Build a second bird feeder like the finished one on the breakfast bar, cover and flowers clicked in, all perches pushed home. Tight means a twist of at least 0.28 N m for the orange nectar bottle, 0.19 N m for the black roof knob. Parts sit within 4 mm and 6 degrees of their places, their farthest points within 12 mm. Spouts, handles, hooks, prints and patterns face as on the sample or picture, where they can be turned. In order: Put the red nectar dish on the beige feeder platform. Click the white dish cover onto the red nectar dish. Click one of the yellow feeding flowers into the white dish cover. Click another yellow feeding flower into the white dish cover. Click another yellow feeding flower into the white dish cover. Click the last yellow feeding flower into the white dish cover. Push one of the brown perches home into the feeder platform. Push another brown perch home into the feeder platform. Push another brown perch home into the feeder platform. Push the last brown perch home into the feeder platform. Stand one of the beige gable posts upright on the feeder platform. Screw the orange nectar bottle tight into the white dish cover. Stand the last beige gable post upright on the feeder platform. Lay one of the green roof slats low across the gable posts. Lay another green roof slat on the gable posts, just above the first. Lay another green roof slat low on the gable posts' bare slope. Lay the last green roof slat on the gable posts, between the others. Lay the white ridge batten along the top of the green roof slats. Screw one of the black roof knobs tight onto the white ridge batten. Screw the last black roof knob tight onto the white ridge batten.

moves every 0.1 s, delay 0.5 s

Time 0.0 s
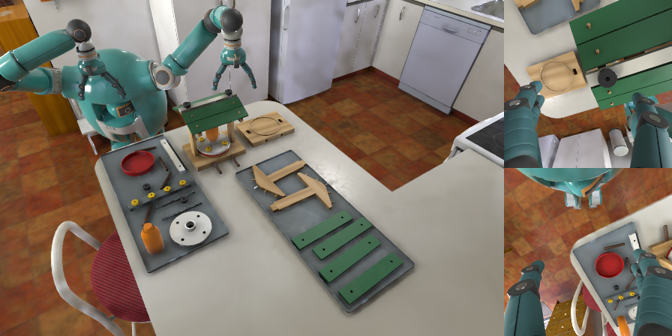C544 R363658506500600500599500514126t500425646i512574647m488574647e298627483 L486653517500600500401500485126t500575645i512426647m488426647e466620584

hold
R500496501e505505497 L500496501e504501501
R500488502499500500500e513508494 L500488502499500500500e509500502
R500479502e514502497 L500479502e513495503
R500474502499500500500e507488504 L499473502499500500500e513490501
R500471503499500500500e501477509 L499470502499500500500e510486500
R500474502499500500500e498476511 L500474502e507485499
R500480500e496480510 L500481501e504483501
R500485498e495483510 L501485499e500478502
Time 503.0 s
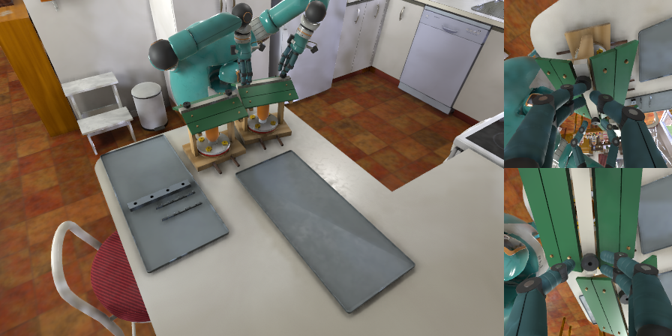C544 R495654529501600500535500406036t500472645i512526646m488526647e432615494 L535650540458591497508500400004t500511646i512489647m488490646e574598615

R500501500500482500500
R500501500500491500500
hold
hold
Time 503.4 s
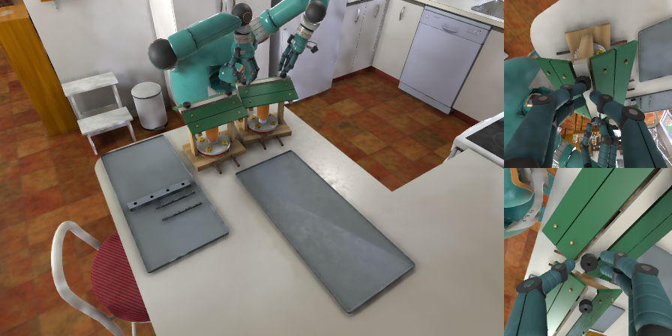C544 R495654529501600500591499459036t500472645i512526646m488526647e432614494 L535650540458591497508500400004t500511646i512489646m488490646e574597615

hold
hold
R501501499 Li500496503
hold
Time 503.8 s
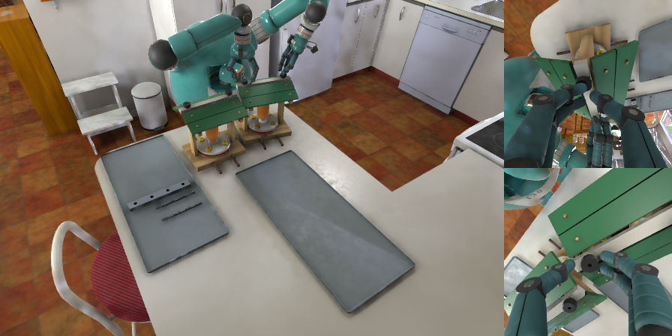C544 R495654529500600500598500482036t500472645i512526646m488526647e432615494 L535650541458591497508500400004t500511646i512490646m488490646e574598615

hold
L500503500
L500502500i500496502
hold
Rt500508500i500492500m500492500
R500499500t500512500i500489500m500488500
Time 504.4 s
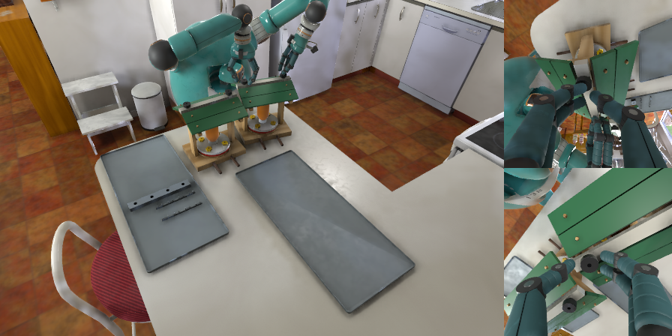C544 R495655529500600499598500482036t500472645i512526646m488526647e432615494 L535650541458591497508500400004t500511646i512490647m488490646e574598615

Rt500512500i500489500
Rt500507498i500495499m500494498
Rt500515493i500489496m500489495
Rt500524488i500482492m500482492
Rt500524488i500481492m500481492 L500503500
Rt500524488m500481492 Li500496501
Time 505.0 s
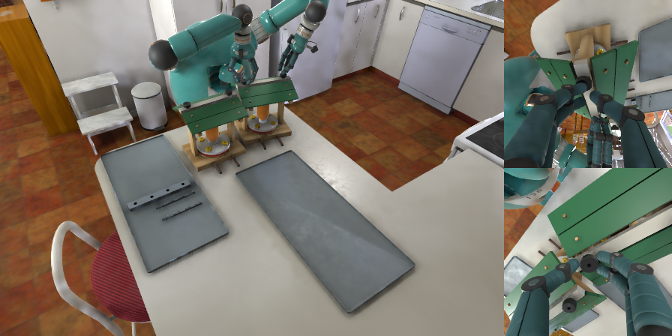C544 R495654529500600499598500482021t500480646i512519647m488518647e432615494 L535650541458591497508500400004t500511646i512490647m488490646e574598615

Rt500525487i500481492m500479491
hold
L500502500
R500499500
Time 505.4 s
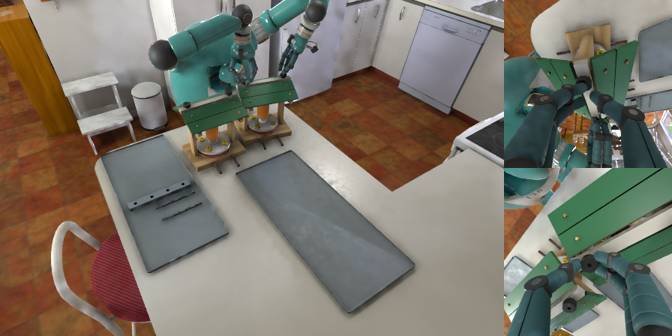C544 R495655529500600500598500482017t500483645i512516646m488517646e432615494 L535650541458591497508500400004t500511646i512490647m488490646e574598615

R500498500
L500503500
hold
R500499500
R500499500500502500500
R500501500500511500500
R500502500500521500500
R500503500500528500500 Li500496502
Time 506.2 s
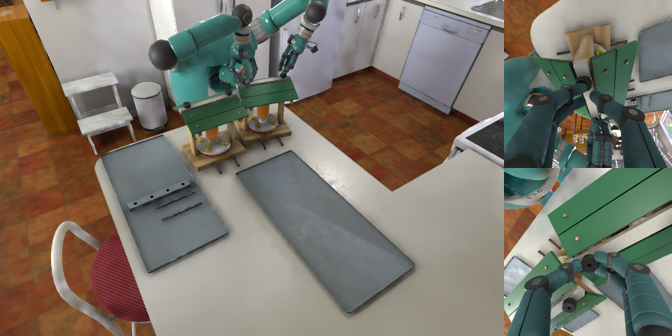C544 R495654529500600499598500482016t500483644i512516646m488516646e432615494 L535650541458591497508500400004t500511646i512490646m488490646e574598615

R501504501501531500500
R501505500501533500500
R501505500500533500500
R501505500500533500500
R501504500501532500500
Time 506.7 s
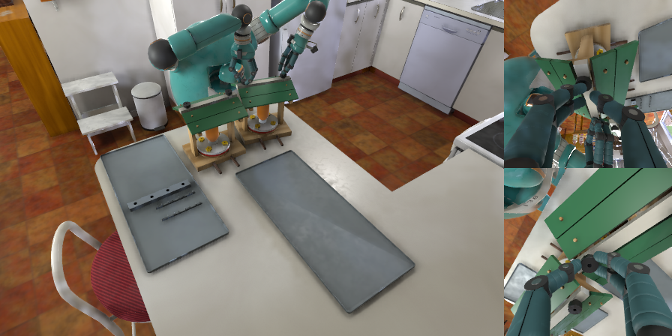C544 R495655529500600499594499467016t500483644i512516646m488516646e431614494 L535650541458591497508500400004t500511646i512490646m488490646e574598615

R501504500501533501500 Li500496503
R501504500500533501500
R501505500500533500500 L501502500
R501504500501531500500
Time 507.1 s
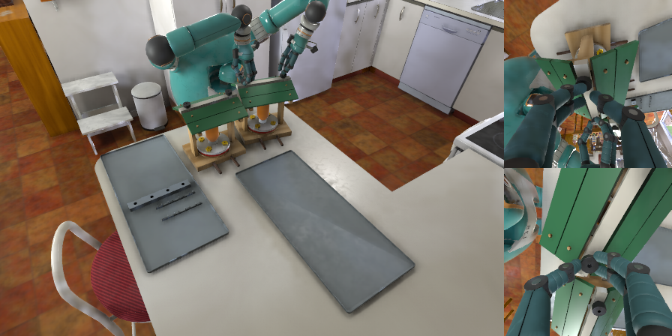C544 R495655529501600499569499427016t500483644i512516646m488516646e430611495 L535650541458591497508500400004t500511646i512490646m488490646e574598615

R500500499500491501500
hold
R501501500500490500500
Li500495502
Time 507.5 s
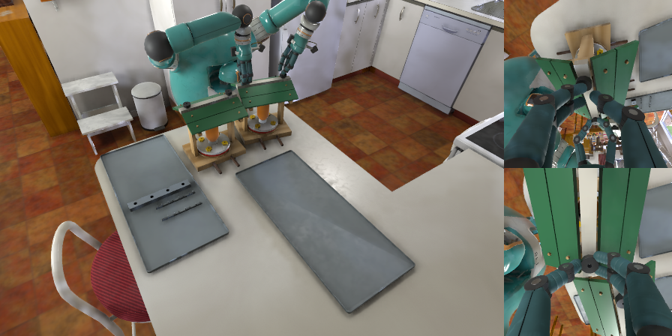C544 R495655529500600499527499404016t500483644i512516646m488516646e429608497 L535650541458591497508500400004t500511646i512490647m488490646e574598615

hold
R501501500500503500500 Li500496501
R501503500500514500500
R501504500501521500500
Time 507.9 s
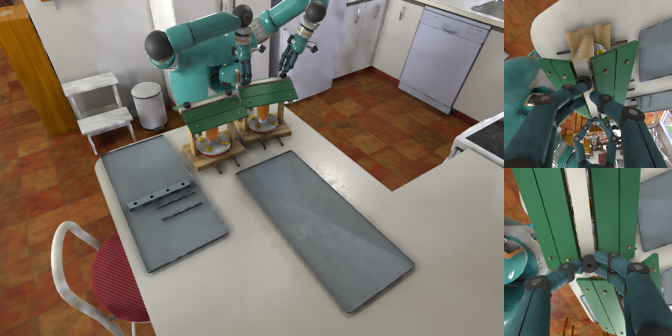C544 R495655529500600499523499403015t500484644i512516646m488516646e430609496 L535650541458591497508500400004t500511646i512490647m488490646e574598615

R501504500501521500500
R501504500500520500500
R501505500500519500500
R501505500501517500500
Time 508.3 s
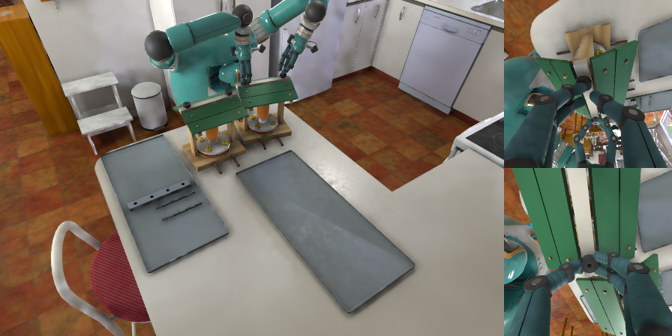C544 R495655529501600499521499402015t500484644i512516646m488516646e429609497 L535650541458591497508500400004t500511646i512490647m488490646e574598615

R501504500501513500500
R501504499500509500500 L501503500
R500505499500507500500
R500505500500507501500 Li500495502
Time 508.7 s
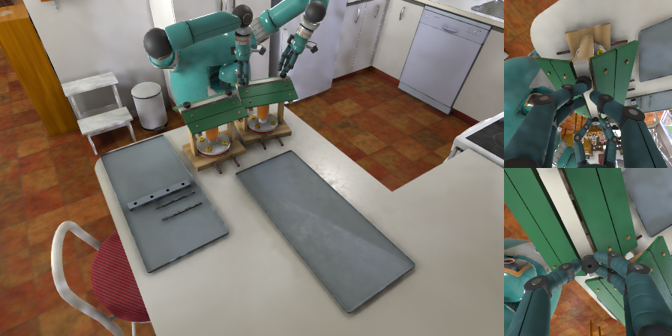C544 R495655529501600499492499400016t500484644i512516646m488517646e429607497 L535650541458591497508500400004t500511646i512490647m488490646e574598615

R500504500501507501500
R500504499501507500500
R500505499500507500500
R500504499500507500500
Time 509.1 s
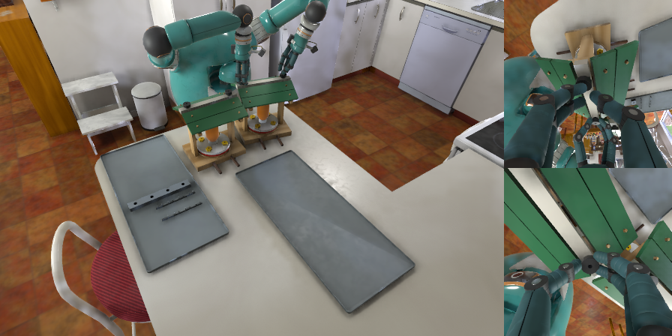C544 R496655529501600499474499403016t500484644i512516646m488518646e429606498 L535650541458591497508500400004t500511646i512490646m488490646e574598615

R500504500500507501500
R500505499501507500500
R500505500501507500500
R499504500500508500500
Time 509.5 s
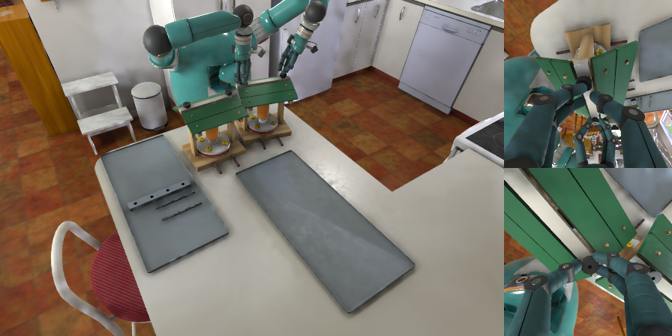C544 R496655529501600499466500406016t500484644i512515645m488518646e428605498 L535650541458591497508500400004t500511646i512490646m488490646e574598615

R500504500500513500500t500524488i500486494m500476490
R500505500501515500500
R500505500501512500500
R500504499500509500500 L501502500
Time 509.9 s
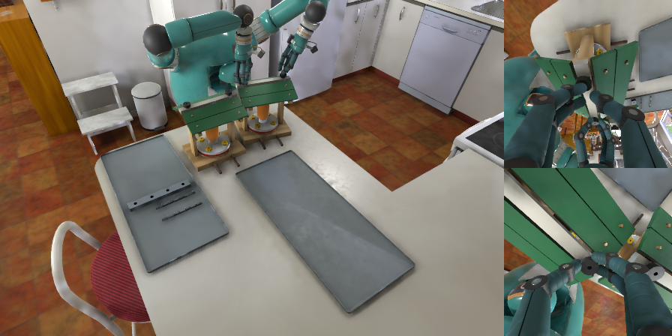C544 R496655529501600499458499409015t500484644i512513645m488518646e428605499 L535650541458591497508500400004t500511646i512490646m488490646e574598615

R500504499500508501500
R500505499500507501500
R500505499500507500500 L501503500
R500505499500507500500
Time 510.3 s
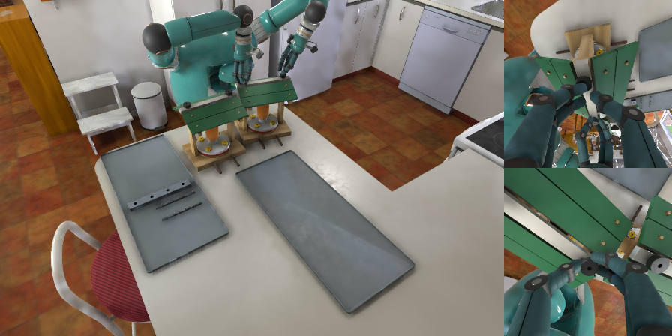C544 R496655529501600499444500417014t500484644i512512644m488518646e428604499 L535650541458591497508500400004t500511646i512490646m488490646e574598615

R500504499501508500500i500488495
R500504499501508500500
R500505499500507500500
R500505500500507500500
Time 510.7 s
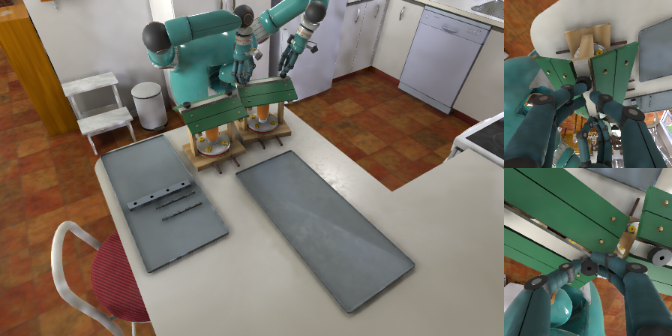C544 R496655529500600499436499423014t500484644i512511644m488518646e428603500 L535650541458591497508500400004t500511646i512490646m488490646e574598615

R500505500500507500500 L501502500
R500504499500507500500 Li500495503
R500504499500508500500i500489496m500475490 L501503500
R500505499500508500500
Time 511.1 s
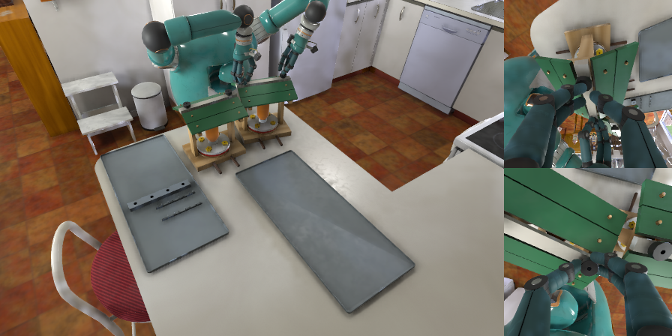C544 R496655529500600499429500429014t500484644i512511644m488518646e428603500 L535650541458591497508500400004t500511646i512490646m488490646e574598615

R500505500500507500500
R500505500501507500500 L501503500i500495502
R500505500501508500500
R501500499500500500500
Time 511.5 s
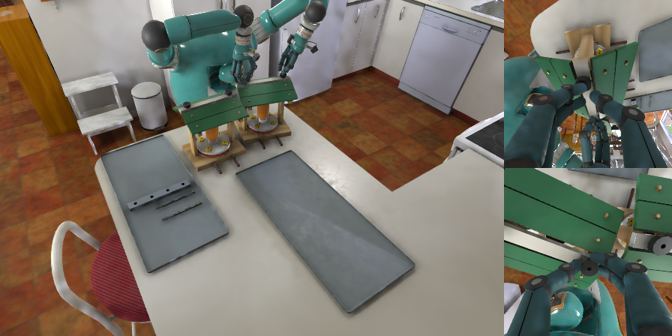C544 R496655529500600499424499435014t500484644i512511644m488519646e428602500 L535650541458591497508500400004t500511646i512490647m488490646e574598615

hold
hold
L500502500
Li500494502
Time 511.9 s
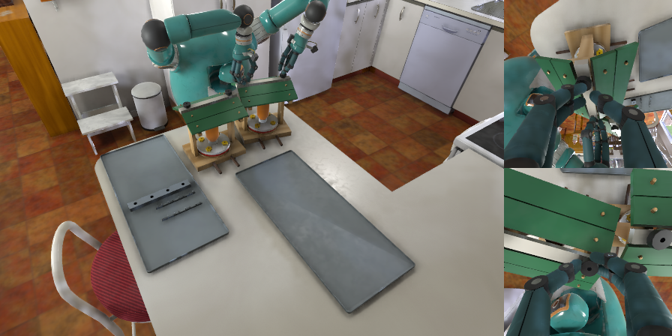C544 R496655529500600499418500442014t500484644i512511644m488519646e428602500 L535650541458591497508500400004t500511646i512491647m488490646e574598615

Rt500521490i500492496m500478491
Rt500509497i500497499m500490498
R500500499t500499500i500501500m500501500
R500499499t500498500i500502500m500502500 L500499500
R501498500t500498500i500503500m500503500 L500495500
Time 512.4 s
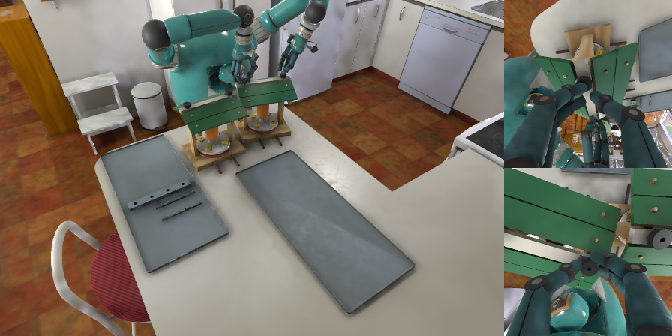C544 R496655529500600499419499441014t500484644i512511644m488519646e428602500 L535650540458591497508500400004t500511646i512490647m488490646e574598615

R501493500500500500500t500497500i500504500m500504500 L500489500
R500486500t500490500i500513501m500510500 L500483500i500502499
R500482500i500514501 L500484500i500504498
R500483500i500512501m500505500 L500489500i500505498
R500489500 L500495500i500503499
Rt500498500
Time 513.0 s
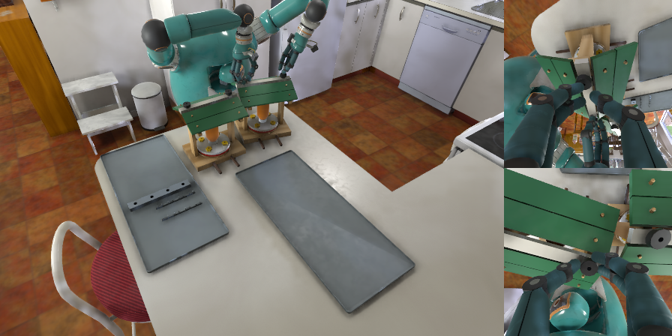C544 R496654529500600499419500442020t500480645i512513645m488522646e428602500 L535648541458591497508501400006t500511646i512485648m488490646e574598615

hold
hold
hold
hold
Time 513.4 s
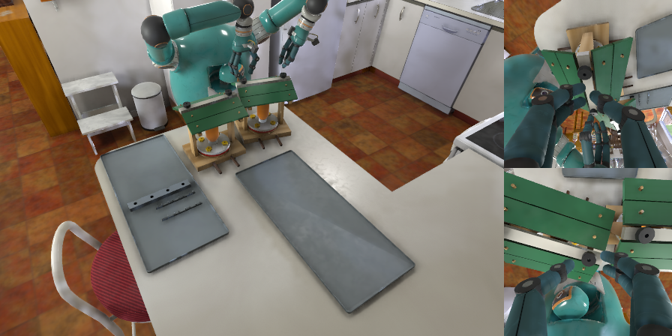C544 R496647529500600499419500442040t500471645i512527646m488530646e427599502 L535642541458591497508500400004t500511646i512489647m488490646e573596615

L500501499
R500501500 L501502499
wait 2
L500500500
hold
R500499499t500493500i500508500m500507500 L501499500t500507500i500493500m500493500
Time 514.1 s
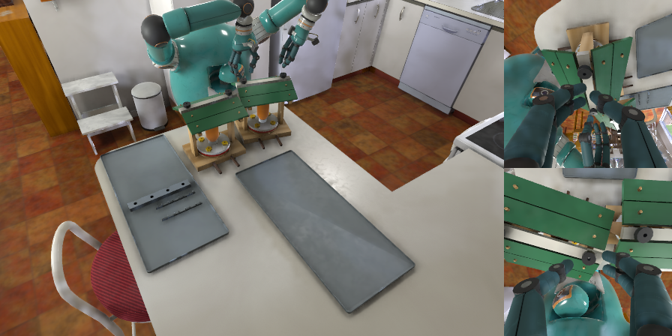C544 R496647529500600499419500442042t500470645i512528646m488530646e427599502 L535642541458591497508500400004t500511646i512490647m488490646e573596615

R500493499t500488500i500513500m500511500 L505496501t500515500i500485500m500485500
R500485500 L512492503t500523500i500478500m500477500
R500475501m500507500 L520487505t500522500i500477500m500477500
R501469501 L526483507i500484500m500484500
R501466500e501485512 L528481507
R501470500e501487511 L528482507e500499504
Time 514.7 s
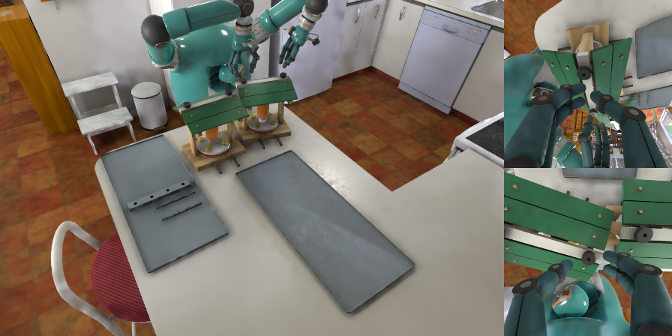C544 R496646529500600499419499442048t500467645i512532646m488532646e427599502 L535642541458591497508500400010t500514646i512487647m488487646e573596615

R500479500 L527482507e499498503
R500488500 L524484506e499498500
L517489504
L510493502
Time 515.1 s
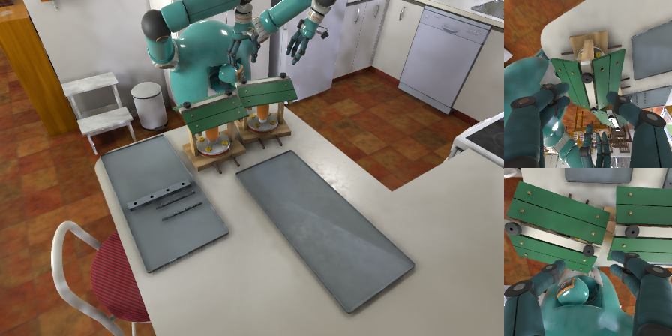C544 R496635529500600499419500442066t500458645i512541646m488541646e428596505 L544636543458591497508500400056t500537646i512464647m488464647e574597617

hold
hold
hold
hold
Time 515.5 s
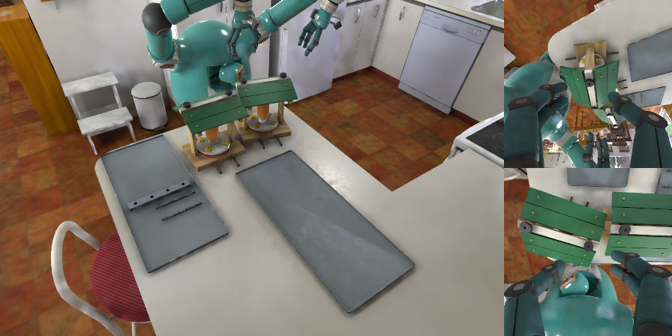C544 R496627529500600499419500442066t500458645i512541646m488541646e428592508 L555629546458591497508500400059t500539646i512462647m488462646e574597619

hold
hold
hold
hold
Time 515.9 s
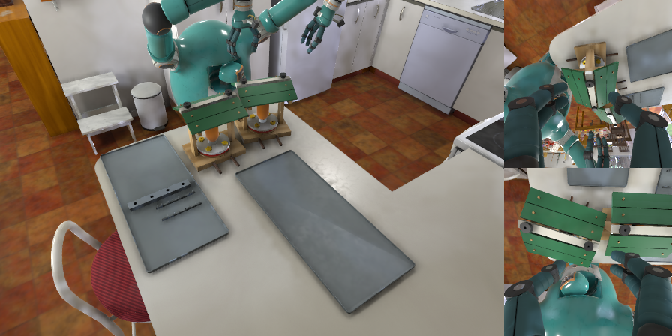C544 R496627529500600499419500442066t500458645i512541646m488541646e429592508 L557628546458591497508500400059t500539646i512462647m488462646e574597618

hold
hold
hold
hold
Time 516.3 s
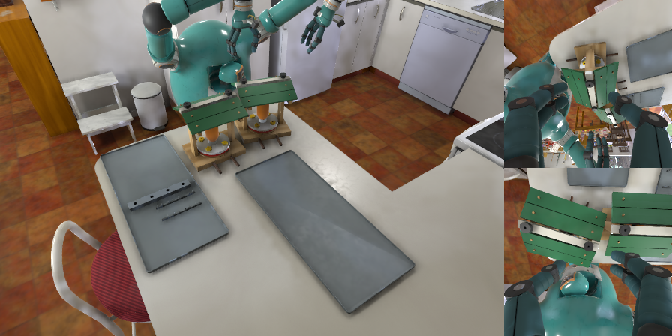C544 R496627529500600499419500442066t500458645i512541646m488541646e429592508 L557628546458591497508500400059t500539646i512462647m488462646e574597618

hold
hold
hold
hold
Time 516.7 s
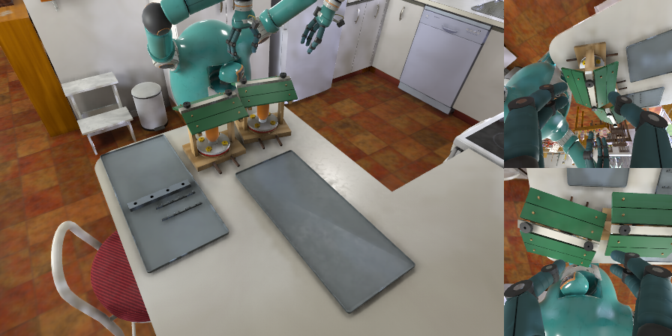C544 R496627529500600499419500442066t500458645i512541646m488541646e428592508 L557628546458591497508500400059t500539646i512462647m488462646e574597618

done
